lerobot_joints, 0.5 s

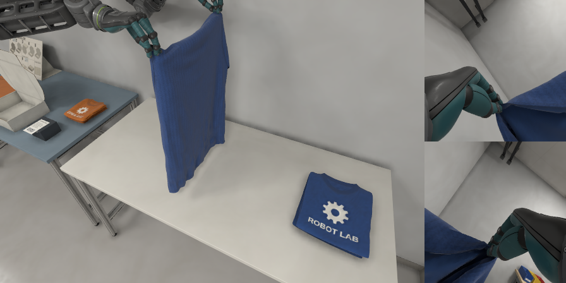R joints 69 45 -67 86 12 -42 65, 778 -248 1489, 64 0 -77, 77 0 64, 0, tips 17 40 125, 22 52 126, 8 51 126, -12 47 121. L joints 49 14 -32 84 -5 -53 38, 778 135 1499, 65 -1 -76, -76 0 -65, 0, tips 16 -44 124, 22 -53 126, 4 -46 124, -13 -47 122. Torso joints 750. Base. Camera 1195 -740 1745, -33 65 -69, 90 44 0
{"right_j1.pos": 68.7, "right_j2.pos": 44.5, "right_j3.pos": -67.3, "right_j4.pos": 86.2, "right_j5.pos": 11.8, "right_j6.pos": -42.1, "right_j7.pos": 65.2, "right_grip.pos": 0, "right_thumb_x.pos": 17.4, "right_thumb_y.pos": 39.6, "right_thumb_z.pos": 125.3, "right_index_x.pos": 21.9, "right_index_y.pos": 51.6, "right_index_z.pos": 126.1, "right_middle_x.pos": 8.4, "right_middle_y.pos": 51.4, "right_middle_z.pos": 126.2, "right_ring_x.pos": -12.4, "right_ring_y.pos": 47.0, "right_ring_z.pos": 121.2, "left_j1.pos": 48.7, "left_j2.pos": 14.4, "left_j3.pos": -32.1, "left_j4.pos": 84.1, "left_j5.pos": -4.8, "left_j6.pos": -52.6, "left_j7.pos": 38.1, "left_grip.pos": 0, "left_thumb_x.pos": 16.2, "left_thumb_y.pos": -43.6, "left_thumb_z.pos": 124.3, "left_index_x.pos": 22.1, "left_index_y.pos": -52.7, "left_index_z.pos": 126.4, "left_middle_x.pos": 3.8, "left_middle_y.pos": -46.0, "left_middle_z.pos": 123.5, "left_ring_x.pos": -12.5, "left_ring_y.pos": -47.3, "left_ring_z.pos": 121.9, "t1.pos": 750.1, "forward.pos": 0.0, "left.pos": 0.0, "turn_left.pos": 0.0}

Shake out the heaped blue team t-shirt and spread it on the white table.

{"right_j1.pos": 76.2, "right_j2.pos": 46.4, "right_j3.pos": -64.6, "right_j4.pos": 91.5, "right_j5.pos": 18.5, "right_j6.pos": -47.6, "right_j7.pos": 59.7, "right_grip.pos": 0, "right_thumb_x.pos": 20.3, "right_thumb_y.pos": 79.4, "right_thumb_z.pos": 103.2, "right_index_x.pos": 17.6, "right_index_y.pos": 25.8, "right_index_z.pos": 113.1, "right_middle_x.pos": 5.5, "right_middle_y.pos": 38.8, "right_middle_z.pos": 119.2, "right_ring_x.pos": -12.4, "right_ring_y.pos": 47.4, "right_ring_z.pos": 121.1, "left_j1.pos": 55.3, "left_j2.pos": 13.9, "left_j3.pos": -29.5, "left_j4.pos": 89.3, "left_j5.pos": -2.1, "left_j6.pos": -59.5, "left_j7.pos": 34.0, "left_grip.pos": 0, "left_thumb_x.pos": 20.1, "left_thumb_y.pos": -80.3, "left_thumb_z.pos": 102.9, "left_index_x.pos": 18.2, "left_index_y.pos": -26.3, "left_index_z.pos": 113.5, "left_middle_x.pos": 5.0, "left_middle_y.pos": -39.2, "left_middle_z.pos": 119.3, "left_ring_x.pos": -12.5, "left_ring_y.pos": -47.4, "left_ring_z.pos": 121.9, "t1.pos": 750.2, "forward.pos": -0.1, "left.pos": 0.0, "turn_left.pos": 0.0}
